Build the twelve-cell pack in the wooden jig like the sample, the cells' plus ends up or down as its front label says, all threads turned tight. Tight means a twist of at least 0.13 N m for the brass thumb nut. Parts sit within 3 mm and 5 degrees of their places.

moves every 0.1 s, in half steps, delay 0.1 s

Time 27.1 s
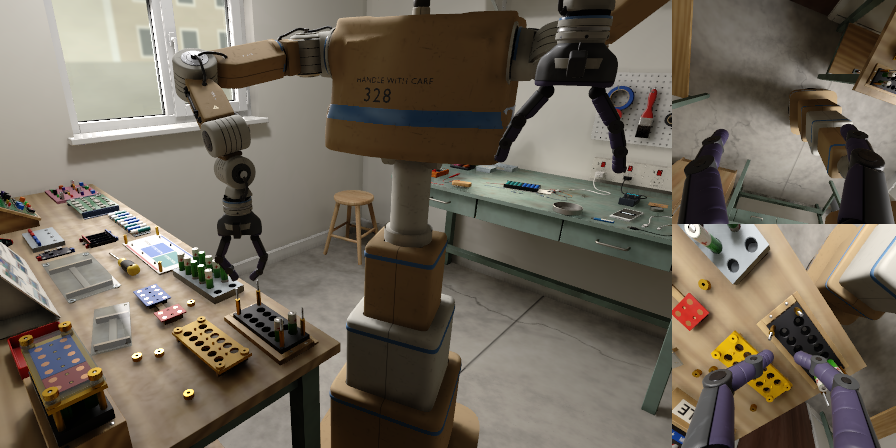C522 R450614457500600499600500506023t500480646i500519646e425511496 L579535396500600500410500543126t500575646i500426647e629460417

R426498581502502501500
R425498583
R427500579502502501500e476486577
R436512573e484500570
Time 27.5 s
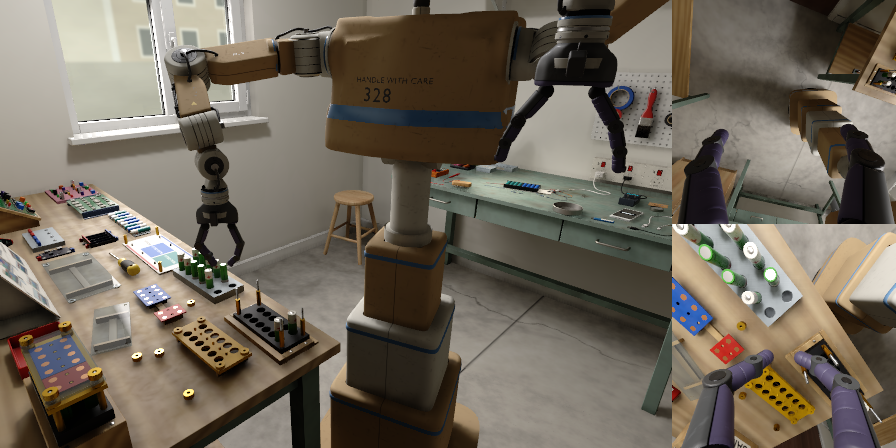C522 R432614477500600499600500505023t500480646i500520646e415509516 L579535396500600500410500543126t500575646i500426647e628460417

R443526565500502500500e491516563
R462536545
R484538518
R498524503
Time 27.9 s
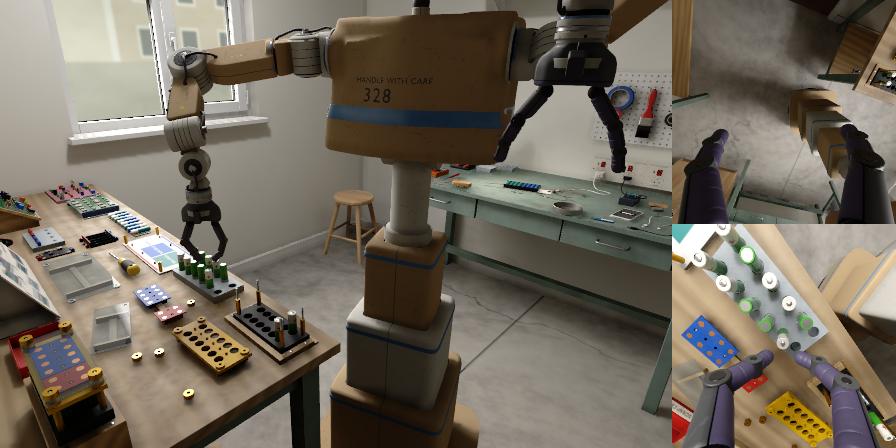C522 R420619490500600499600500503023t500480646i500520646e413510529 L579535396500600500410500543126t500575646i500426647e628460417

hold
hold
hold
hold
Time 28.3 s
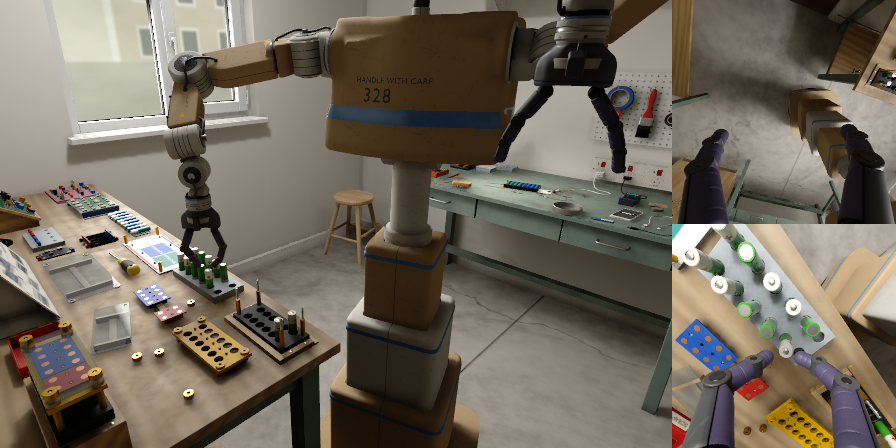C522 R419623490500600500600500503023t500480646i500520646e413512528 L579535396500600500410500543126t500575646i500426647e628460417

hold
R503496499
R506496499
hold
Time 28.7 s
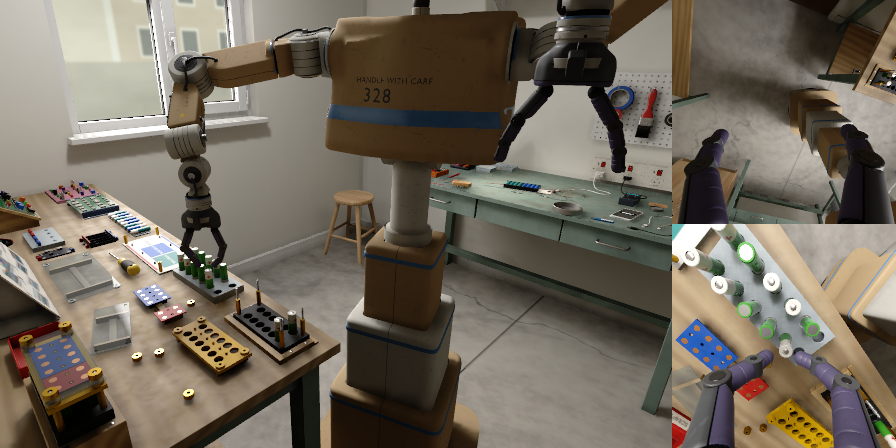C522 R419623490500600499600500503023t500480646i500520646e413512528 L579535396500600500410500543126t500575646i500426647e628460417

hold
hold
R502510501
R502522501
R502526501
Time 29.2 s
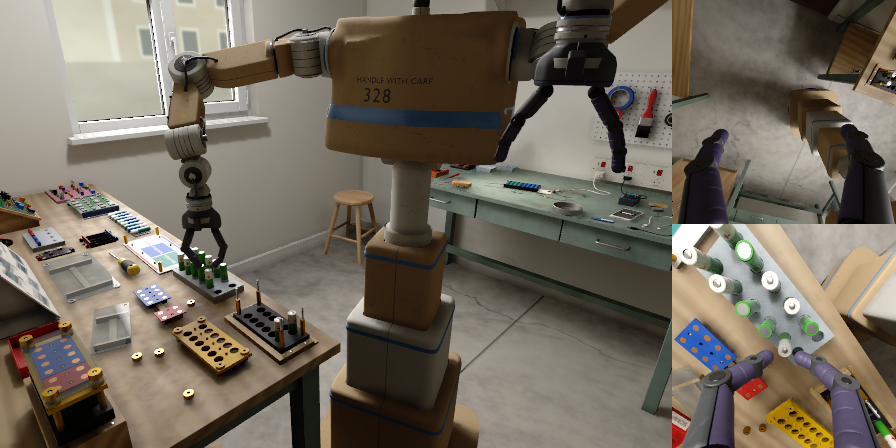C522 R420623490500600499600500503023t500480646i500520646e413513527 L579535396500600500410500543126t500575646i500426647e628460417

R502520501
R502512501
hold
hold
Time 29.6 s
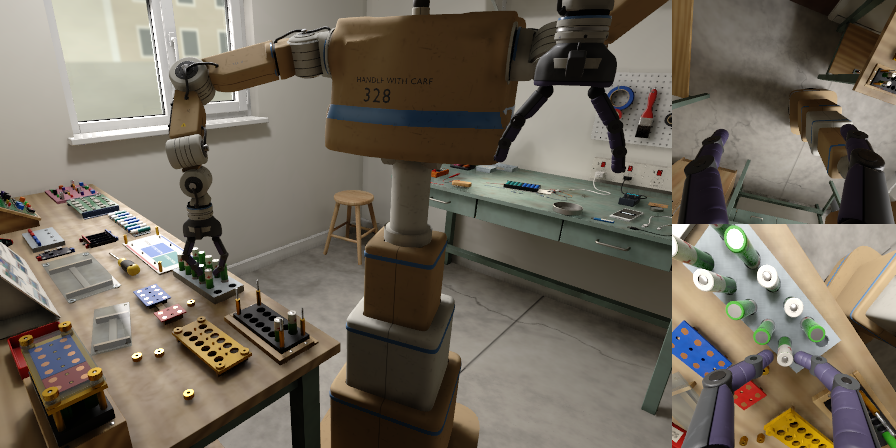C522 R419629490500600500600500503023t500480646i500520646e414516525 L579535396500600500410500543126t500575646i500426647e628460417

R503498502
hold
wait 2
R502496501t500504500i500496500
R502496501500498500500
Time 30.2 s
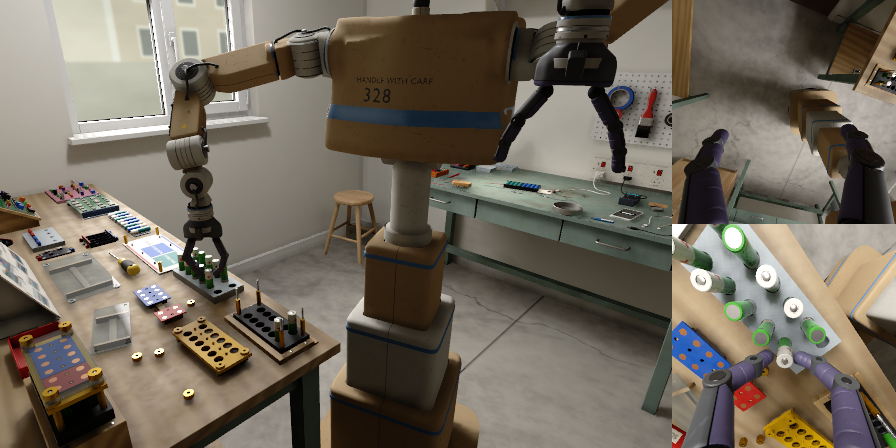C522 R420629490500600500600500503023t500480646i500520646e414516525 L579535396500600500410500543126t500575646i500426647e628460417

R502496501500500500500t500504500i500496500
Rt500504500i500495500
Rt500504500
R502494501t500503499i500495498
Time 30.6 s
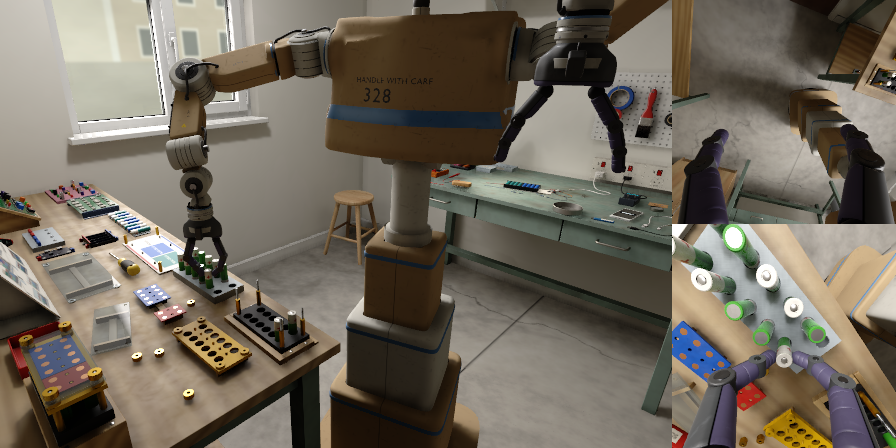C522 R420629490500600500600500503015t500484646i500516647e414516525 L579535396500600500410500543126t500575646i500426647e628460417

R502476501t500508496i500486494
R502452501t500514493i500478489
R502424501t500515493i500478489
R504406500t500515494i500477490
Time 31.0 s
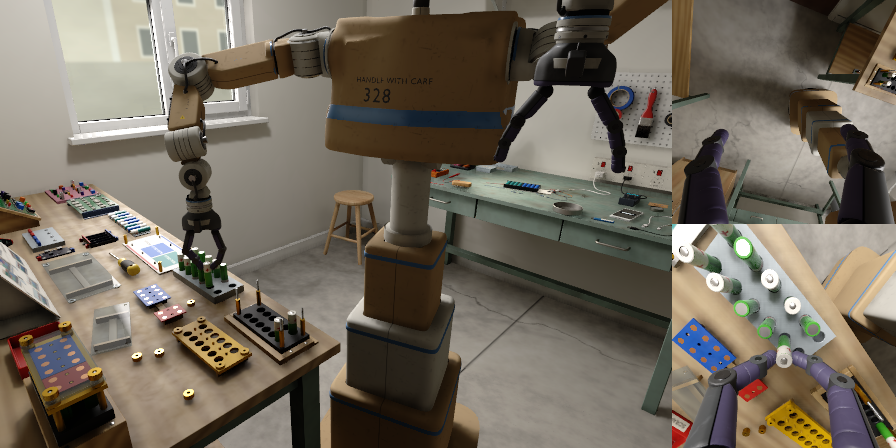C522 R419622490500600499600500503012t500485645i500514646e413513527 L579535396500600500410500543126t500575646i500426647e628460417

R513402494501498498500
R525414483503492499500
R548444461502482501500e502472456
R571474443502472501500
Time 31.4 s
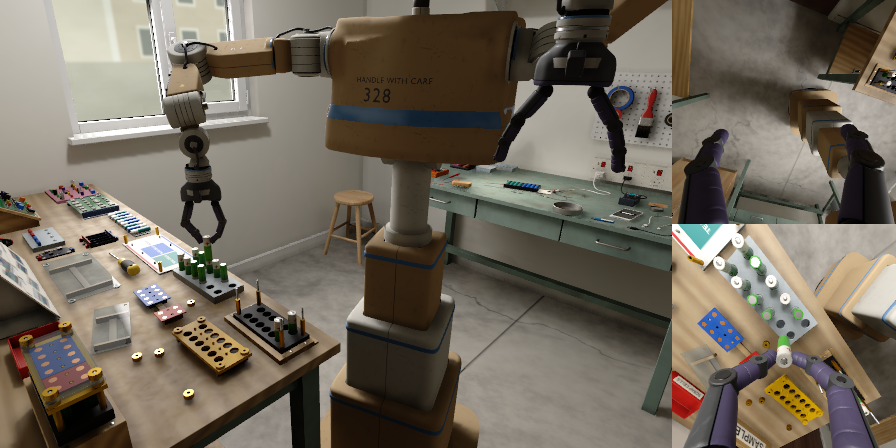C522 R423603487500600499600500507012t500485645i500514646e412505532 L579535396500600500410500543126t500575646i500426647e628460417

R583492436503468499500
R584496434501468498500
R585498435498468499500
R585496435498468499500
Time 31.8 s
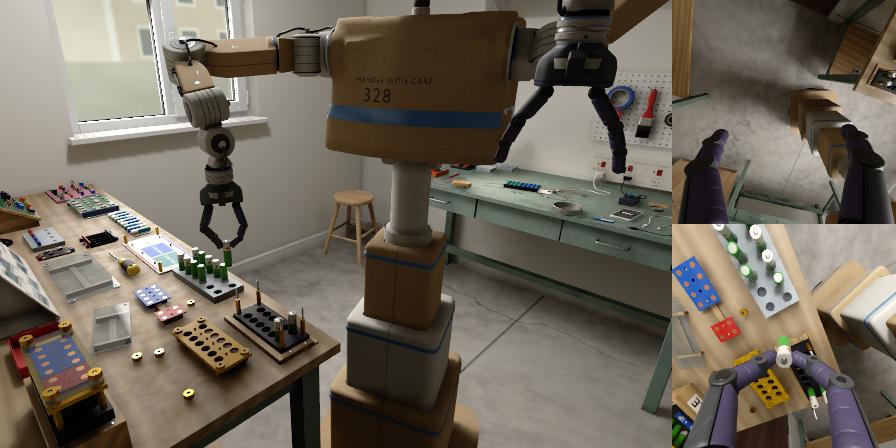C522 R440602473500600500595500530012t500485645i500514646e415504514 L579535396500600500410500543126t500575646i500426647e628460417

R581496438500468500500
R583498436500468500500e557500406
R583498436498468499500
R580496437498468499500
